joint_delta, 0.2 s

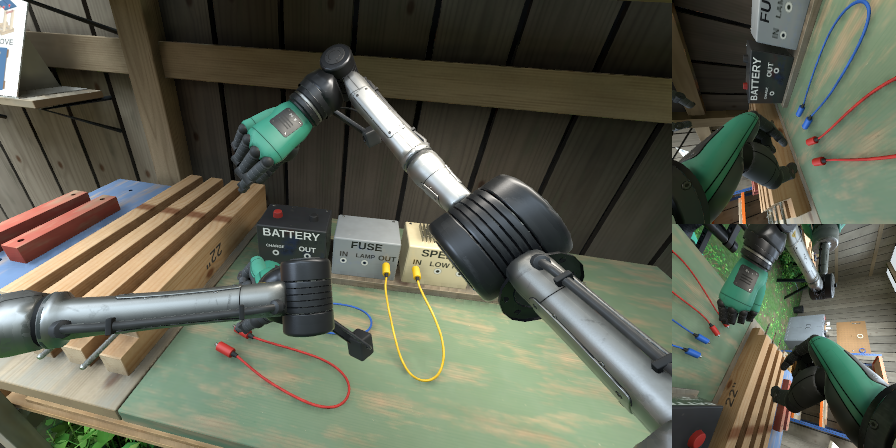R joints 97 11 -41 38 97 -100 -119, 652 -49 256, 40 44 -80, -74 67 0, 16, tips 16 25 124, 15 69 125, 7 43 74, -10 40 66, -21 39 59. L joints 98 11 -96 102 36 -100 50, 521 -17 91, 26 59 -77, -91 42 1, 17, tips 15 -24 124, 15 -69 125, 6 -44 74, -10 -40 66, -22 -40 59. Torso joints 193. Base. Head -18 21. Camera 174 -29 462, 80 -29 -52, -30 -95 6

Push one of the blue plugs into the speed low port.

R500501500501500500500500t500500500i500500500m500501499r500500500l500500500 L500500500500500500500499t500501500i500500500m500500500r500500499l500500500 B500500500
